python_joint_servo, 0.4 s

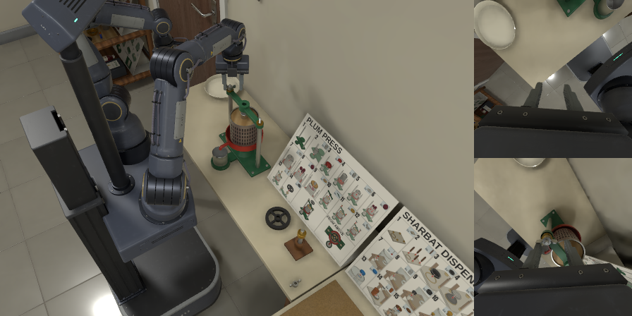R joints -59 48 -36 72 8 77 -28, 457 67 277, 0 -1 -100, 84 -55 1, 45. L joints -23 -8 -21 122 -25 68 -34, 305 275 252, 0 0 -100, -71 -70 0, 43. Torso joints 512. Base. Camera -111 -887 1236, 33 54 -78, 85 -53 -1
right.servo_j([-1.037, 0.834, -0.621, 1.262, 0.144, 1.345, -0.494])
right.gripper.move(0.045)
left.servo_j([-0.397, -0.134, -0.369, 2.121, -0.431, 1.186, -0.592])
left.gripper.move(0.043)
torso.move(0.512)
base.move(0.000, 0.000, 0.000)

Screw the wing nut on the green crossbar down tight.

right.servo_j([-0.996, 0.896, -0.578, 1.152, 0.154, 1.380, -0.571])
right.gripper.move(0.046)
left.servo_j([-0.397, -0.135, -0.368, 2.122, -0.432, 1.186, -0.591])
